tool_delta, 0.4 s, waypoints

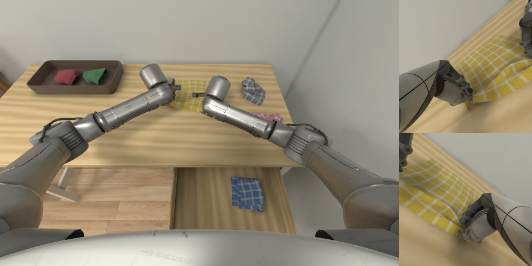R 60 622 581, 0 100 -1, 8 1 100, 13, tips 16 34 135, 25 64 136, 6 63 135, -11 59 132. L -137 591 605, 0 100 1, -10 1 -100, 0, tips 17 -42 135, 25 -55 136, 7 -55 136, -12 -51 132. Base. Head 0 56. Camera 1459, 0 83 56, 100 0 0

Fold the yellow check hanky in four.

R500500504500500500487t501511499i500491500m500492500r500491500 L500500500500500500500t501482493i497511496m499505497r500500500 B500500500
